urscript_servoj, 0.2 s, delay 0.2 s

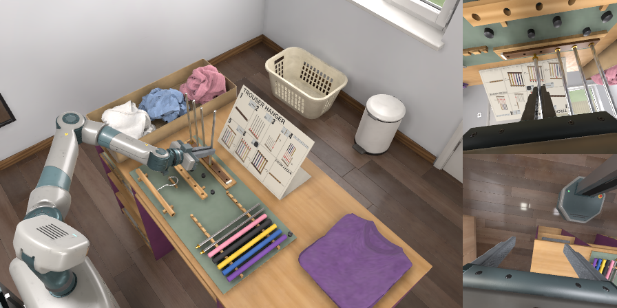R joints 31 109 -9 125 -63 99 -150, 332 -505 312, 0 0 -100, 0 100 0, 128. L joints 84 61 -99 120 16 -58 86, 730 330 156, 89 0 -46, 0 100 0, 8. Torso joints 658. Base. Camera 143 -552 1442, 39 49 -78, 79 -62 0
servoj([0.5374, 1.9018, -0.1530, 2.1757, -1.1000, 1.7249, -2.6141]) # right
rq_move(0) # right
servoj([1.4727, 1.0665, -1.7291, 2.0884, 0.2804, -1.0146, 1.5022]) # left
rq_move(238) # left
set_torso([0.658])
set_base([0.000, 0.000, 0.0000])

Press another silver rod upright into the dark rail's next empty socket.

servoj([1.3577, 1.0885, -1.6996, 2.0443, 0.0304, -0.9519, 1.6158]) # left
rq_move(254) # left
set_base([0.000, 0.000, -0.0002])
